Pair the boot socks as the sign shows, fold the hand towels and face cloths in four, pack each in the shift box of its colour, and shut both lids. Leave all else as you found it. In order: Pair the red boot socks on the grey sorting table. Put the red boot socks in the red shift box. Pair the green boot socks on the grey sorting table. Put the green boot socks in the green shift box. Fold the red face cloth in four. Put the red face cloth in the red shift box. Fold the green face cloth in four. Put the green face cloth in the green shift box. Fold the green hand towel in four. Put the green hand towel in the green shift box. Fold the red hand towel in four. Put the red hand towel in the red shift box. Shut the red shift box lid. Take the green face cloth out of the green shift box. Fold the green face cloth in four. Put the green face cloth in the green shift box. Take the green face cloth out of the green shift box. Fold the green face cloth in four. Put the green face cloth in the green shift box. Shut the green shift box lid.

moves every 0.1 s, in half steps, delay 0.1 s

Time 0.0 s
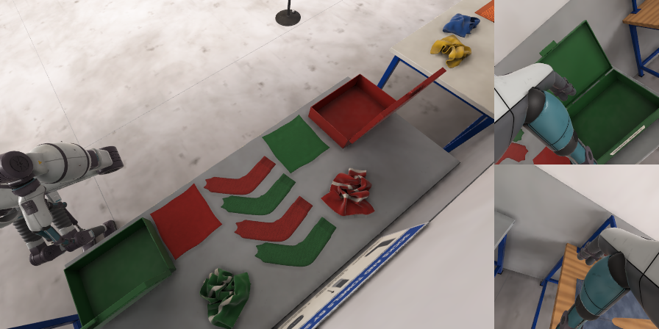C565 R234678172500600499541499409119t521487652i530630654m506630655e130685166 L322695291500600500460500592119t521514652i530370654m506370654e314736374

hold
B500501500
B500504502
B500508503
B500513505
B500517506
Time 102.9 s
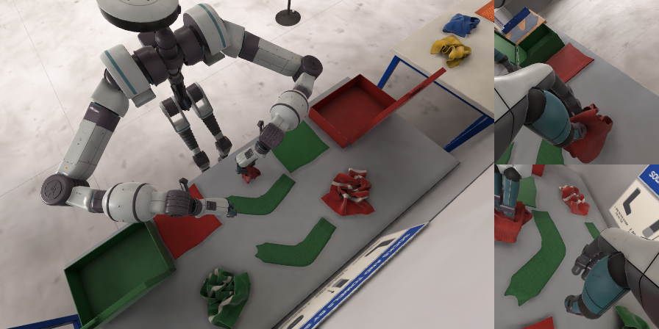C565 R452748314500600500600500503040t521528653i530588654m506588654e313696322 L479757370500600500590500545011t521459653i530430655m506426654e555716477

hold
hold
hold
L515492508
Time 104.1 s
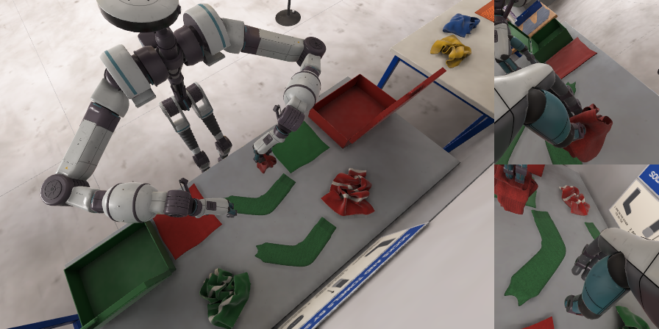C565 R452748314500600500600500503040t521528653i530588654m506588654e313696322 L503746383500600499584500554011t521458653i530430655m506425654e560704500

L567478539502492500500
L565484541502490500500
L565486545500490500500
L564488547500490498500
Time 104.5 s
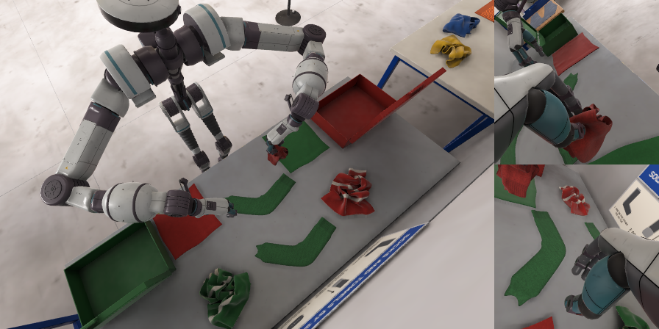C565 R452748314500600500600500503040t521528653i530588654m506588654e313696322 L519741393500600499579500561011t521458653i530430655m506425654e560698514

L564490549500490498500
L564490549500490500500
L564490547502490500500e490464559
L564492547502490500500e491460555
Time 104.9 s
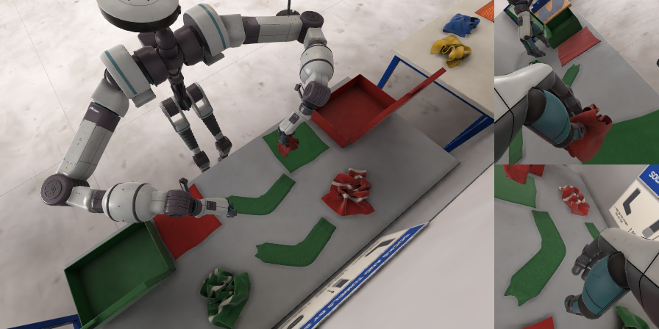C565 R452748314500600500600500503040t521528653i530588654m506588654e313696322 L531740402500600500575500566010t521458653i530430655m506425654e558691528

L564492547500490500500
L564494549500492500500
L564490547500492500500
L564494547502490500500
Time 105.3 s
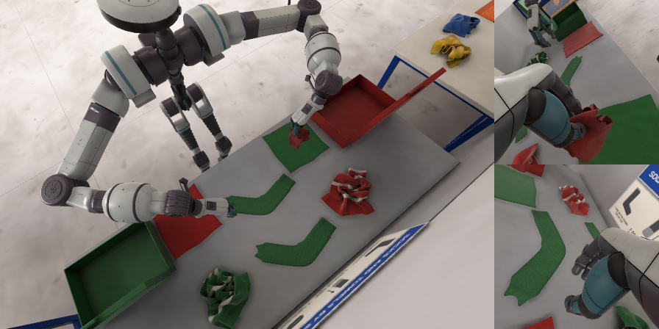C565 R452748314500600500600500503040t521528653i530588654m506588654e313696322 L545738412500600499571501571010t520458653i530430655m506425654e555683539

L564496547502490500500
L564496549500490498500
L564496549500490498500
L564496549502490500500
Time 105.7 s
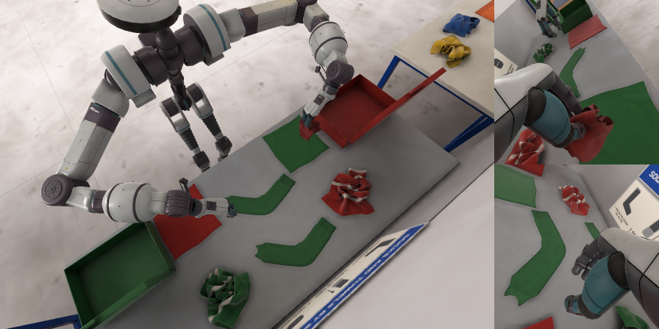C565 R452748314500600500600500503040t521528653i530588654m506588654e313697322 L559737423500600499565500576010t520458653i530430655m506425654e551677548

L564500549502492500500
L564500549500494500500
L562502549
L560504552
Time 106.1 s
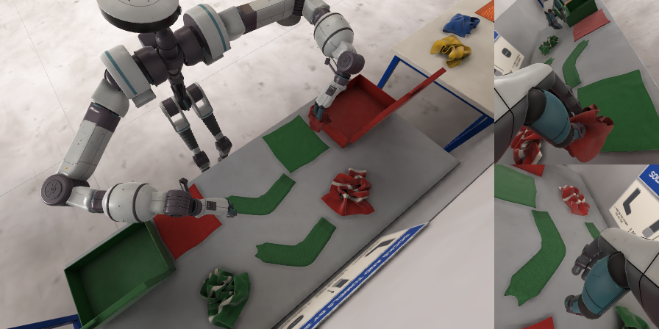C565 R452748314500600500600500503040t521528653i530588654m506588654e313697322 L574737435500600500562500579010t520458653i530430655m506425654e548672554

L557504556
L557504558
L555506560
L553508559
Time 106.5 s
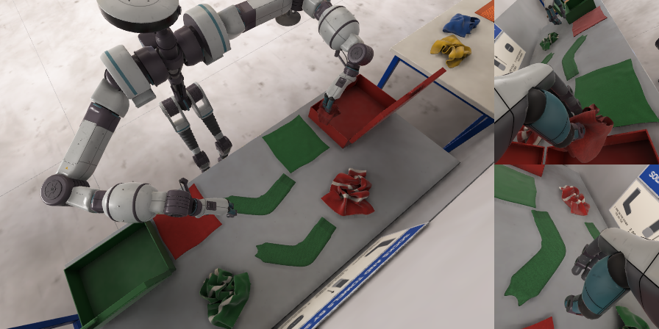C565 R452748314500600500600500503040t521528653i530588654m506588654e313697322 L584738446500600499562500579010t520458653i530430655m506425654e546668557

L551508559
L546508552
L538510545
L530508536
